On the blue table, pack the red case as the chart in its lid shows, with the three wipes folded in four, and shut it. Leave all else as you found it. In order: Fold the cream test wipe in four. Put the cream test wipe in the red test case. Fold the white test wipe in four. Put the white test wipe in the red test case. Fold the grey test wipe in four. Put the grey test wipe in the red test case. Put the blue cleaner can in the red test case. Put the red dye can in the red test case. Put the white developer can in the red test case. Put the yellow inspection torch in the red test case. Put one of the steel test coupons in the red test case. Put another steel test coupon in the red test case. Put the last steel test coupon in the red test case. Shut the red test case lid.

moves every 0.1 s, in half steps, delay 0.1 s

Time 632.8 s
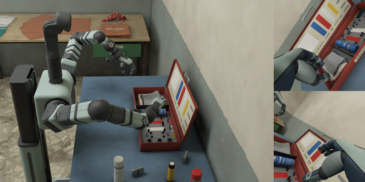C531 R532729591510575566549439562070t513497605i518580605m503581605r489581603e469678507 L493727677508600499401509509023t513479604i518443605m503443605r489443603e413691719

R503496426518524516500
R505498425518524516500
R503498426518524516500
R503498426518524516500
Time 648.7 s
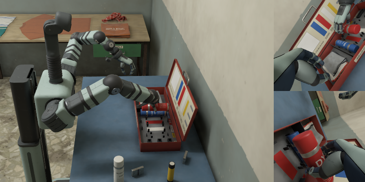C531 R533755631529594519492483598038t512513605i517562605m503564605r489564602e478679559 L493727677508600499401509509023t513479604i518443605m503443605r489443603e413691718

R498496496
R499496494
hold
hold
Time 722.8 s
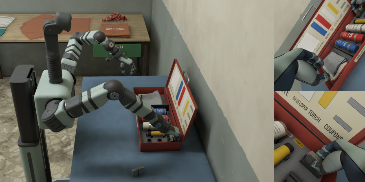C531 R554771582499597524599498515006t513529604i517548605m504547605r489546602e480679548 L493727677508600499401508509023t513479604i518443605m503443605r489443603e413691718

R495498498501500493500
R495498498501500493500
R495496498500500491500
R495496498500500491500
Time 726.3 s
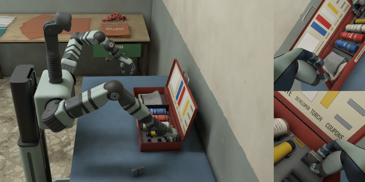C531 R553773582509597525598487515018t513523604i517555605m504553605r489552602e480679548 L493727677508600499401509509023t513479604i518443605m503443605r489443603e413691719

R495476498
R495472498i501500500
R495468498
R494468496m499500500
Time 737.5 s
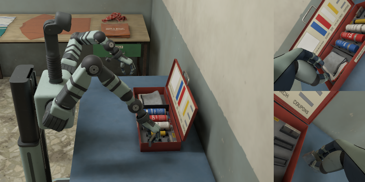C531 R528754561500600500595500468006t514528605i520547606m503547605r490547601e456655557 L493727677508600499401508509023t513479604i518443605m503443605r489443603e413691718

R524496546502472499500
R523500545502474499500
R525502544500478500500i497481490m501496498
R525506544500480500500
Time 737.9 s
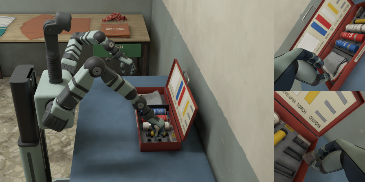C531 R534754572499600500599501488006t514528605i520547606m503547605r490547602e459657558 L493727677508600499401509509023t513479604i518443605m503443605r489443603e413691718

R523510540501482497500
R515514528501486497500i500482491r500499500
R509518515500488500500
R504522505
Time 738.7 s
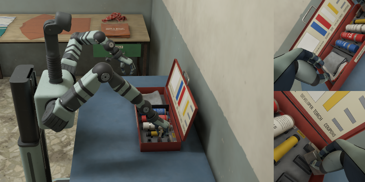C531 R540764580499600500600501503006t514529605i514548605m504547604r490544601e467665562 L493727677508600499401509509023t513479604i518443605m503443605r489443603e413691718

Ri502480491r500498499
hold
hold
hold
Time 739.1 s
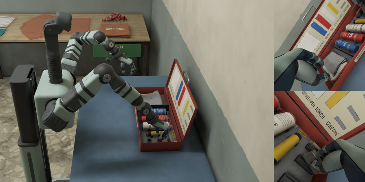C531 R540766581500600500600500503006t514529605i516548606m504547605r489545602e468667562 L493727677508600499401508509023t513479604i518443605m503443605r489443603e413691718

R497498499500496500500
R497500499499492498500t501525489m500496499
R498500496499490498500
R497500499499490498500
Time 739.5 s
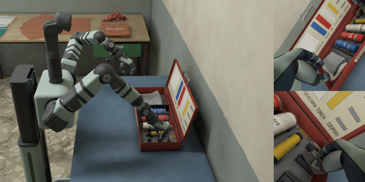C531 R540766581500600499600500507006t514529605i516548606m504547605r489544602e468667562 L493727677508600499401508509023t513479604i518443605m503443605r489443603e413691718

R497502499499488498500
R497502499498486496500
R499502498498486496500
R498502496499488498500t500525489i501479490
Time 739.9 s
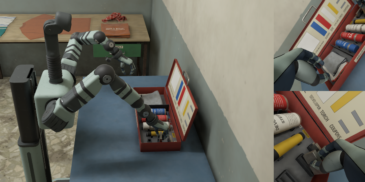C531 R540767581502600498599498516006t514529605i516548606m504547605r489545602e469667561 L493727677508600499401508509023t513479604i518443605m503443605r489443603e413691718

R497500497499488498500
R497500499499488498500
R497500499499490498500
R497500499499492498500
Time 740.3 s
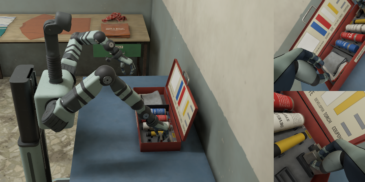C531 R540768581504600498597497525006t513529605i516548606m504547605r489545602e470667559 L493727677508600499401508509023t513479604i518443605m503443605r489443603e413691718

hold
R498498496500498500500
R498498496
hold
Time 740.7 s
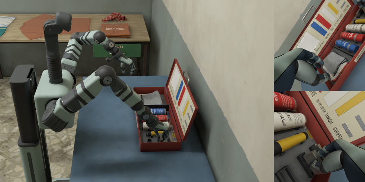C531 R540768581504600497596497528006t513529605i516548606m504547605r489545602e470668559 L493727677508600499401508509023t513479604i518443605m503443605r489443603e413691718

Rt499525489
R497500499
R497502499
R499502498
R499504498
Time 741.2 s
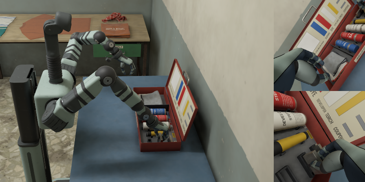C531 R540769581504600497596497528006t513529605i516548606m504547605r489545602e470668559 L493727677508600499401508509023t513479604i518443605m503443605r489443603e413691718

R497504497
R497504497
R497506497
R499498498
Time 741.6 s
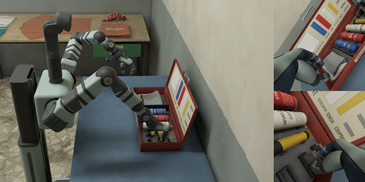C531 R540770581504600497596497528006t513529605i516548606m504547605r489545602e471669559 L493727677508600499401509509023t513479604i518443605m503443605r489443603e413691718

hold
R499498498
hold
hold
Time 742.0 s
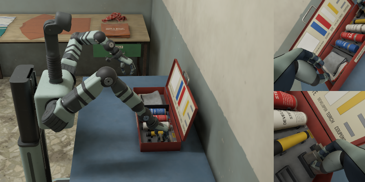C531 R540770581504600497596497528006t513529605i516548606m504547605r489545602e471669559 L493727677508600499401508509023t513479604i518443605m503443605r489443603e413691718

hold
R497500497
R497502497
hold
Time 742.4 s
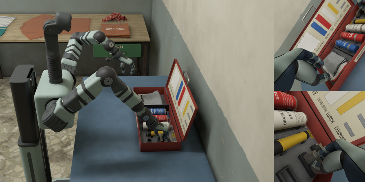C531 R540770581504600497596497528006t512529605i516548606m504547605r489545602e471669559 L493727677508600499401508509023t513479604i518443605m503443605r489443603e413691718

hold
hold
hold
Rt499524490i500479490r501496498
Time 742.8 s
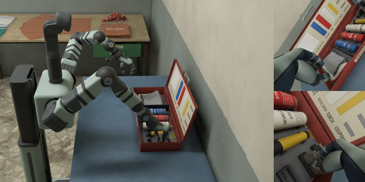C531 R540770581504600498596497528006t512529605i516548606m504547605r489545602e471669559 L493727677508600499401509509023t513479604i518443605m503443605r489443603e413691718

hold
hold
R497500499500502500500i498481490m500497498
R499498498
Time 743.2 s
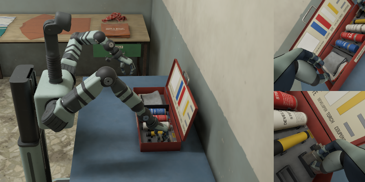C531 R540770581504600497596497528006t512528605i519547606m504547605r490546602e471669559 L493727677509600499401509509023t513479604i518443605m503443605r489443603e413691718

R499498498500502500500
R499496498
R499496498500502500500
Rt500526489i498482491m500498499r500497499
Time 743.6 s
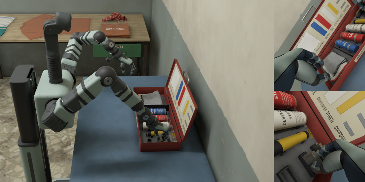C531 R539769581503600497596497526007t512528605i518547605m503547605r490546602e471669559 L493727677508600499401508509023t513479604i518443605m503443605r489443603e413691718

hold
hold
R499498498
R499500498t501526489r501496498
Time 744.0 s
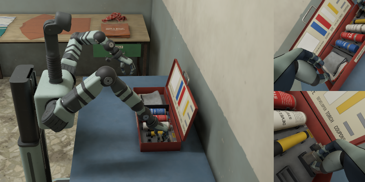C531 R540769581503600497597498526007t512528605i518547605m503547605r489546602e471668559 L493727677508600499401508509023t513479604i518443605m503443605r489443603e413691718

R499502498
R499504498
R499506498
R499498498
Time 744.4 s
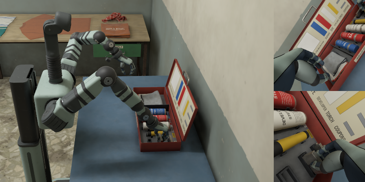C531 R540770581504600497597497526007t512528605i518547605m503547605r490546602e471669560 L493727677509600499401509509023t513479604i518443605m503443605r489443603e413691718

hold
R499498498
hold
hold
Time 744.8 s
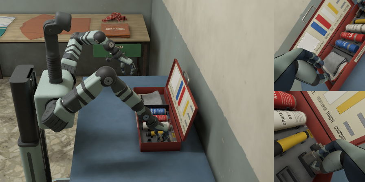C531 R540770581503600497597498526007t512528605i518547605m503547605r490546602e471669560 L493727677508600499401508509023t513479604i518443605m503443605r489443603e413691718

hold
R499496498
R499494498499502498500
R499494498499506498500
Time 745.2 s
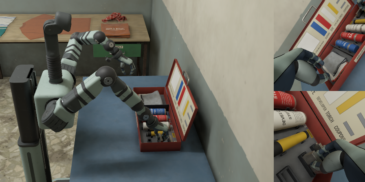C531 R540769581503600497597498525007t512528605i518547605m503547605r490546602e471669559 L493727677508600499401508509023t513479604i518443605m503443605r489443603e413691718

R499494498502506499500
R497496499502506499500
R497498499500508500500
R499498498500508500500
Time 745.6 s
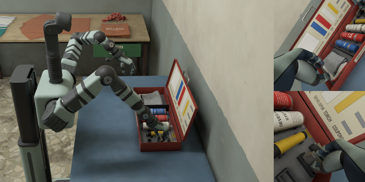C531 R540769581504600497598497520007t512528605i518546605m503547605r490546602e470668560 L493727677508600499401508509023t513479604i518443605m503443605r489443603e413691718

R499498498500506500500
Rt502526489m500498500
hold
hold
R498496496500502500500
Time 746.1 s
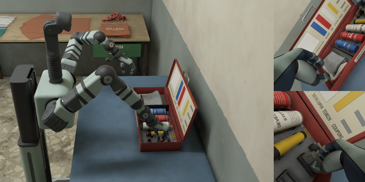C531 R540769581504600497599497517007t512528605i518546605m503548605r490546602e470668562 L493727677508600499401508509023t513479604i518443605m503443605r489443603e413691718

R498496496500504500500
R497496497500506500500
R497498497500506500500
hold
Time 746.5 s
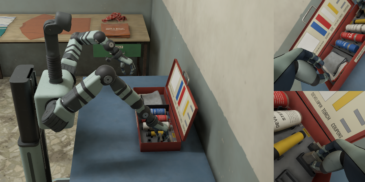C531 R540769581503600497599497514007t512528605i518546605m503547606r490546602e470668562 L493727677508600499401508509023t513479604i518443605m503443605r489443603e413691718

hold
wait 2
R497500497
R497502499
R497502499
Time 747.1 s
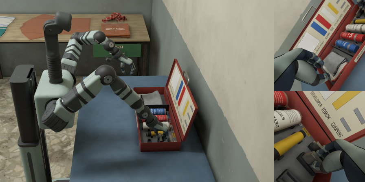C531 R540769581503600497599497513007t512528605i518546605m503547606r490546602e470669562 L493727677508600499401508509023t513479604i518443605m503443605r489443603e413691718

R499502498
R498504496t503526489
R498504496
R497502499
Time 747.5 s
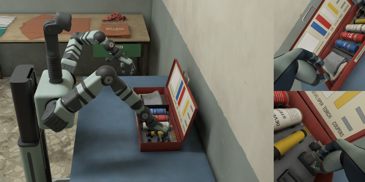C531 R540771580503600497599497513007t513528605i518546605m503547606r490546602e470669563 L493727677508600499401508509023t513479604i518443605m503443605r489443603e413691718

R497502499
R497504499
R499504498
R498504496
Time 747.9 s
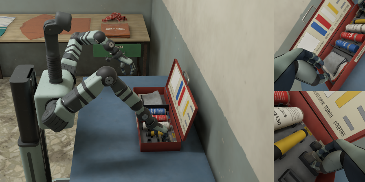C531 R540772581503600497599497513007t513528605i518546605m503547606r490546602e471670563 L493727677508600499401508509023t513479604i518443605m503443605r489443603e413691718

R498504496
R497504499
R497502499
R497502499
